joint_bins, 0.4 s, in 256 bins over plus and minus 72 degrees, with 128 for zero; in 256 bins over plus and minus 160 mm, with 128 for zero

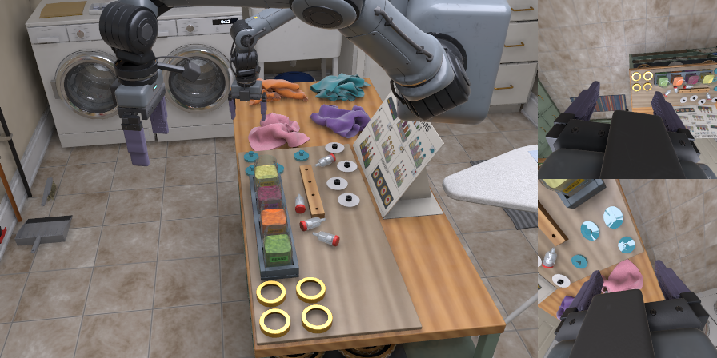R joints 81 46 -111 69 -62 4 24, 535 -406 189, 0 0 -100, 100 0 0, 94. L joints -34 147 27 78 -78 48 114, 527 419 606, 0 0 -100, 0 -100 0, 94. Torso joints 715. Base. Camera 173 1188 1121, 15 -79 -59, -99 -16 -3

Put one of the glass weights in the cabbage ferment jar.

122 125 128 122 133 128 127 146 128 128 128 128 128 128 128 255 128 128 128 128
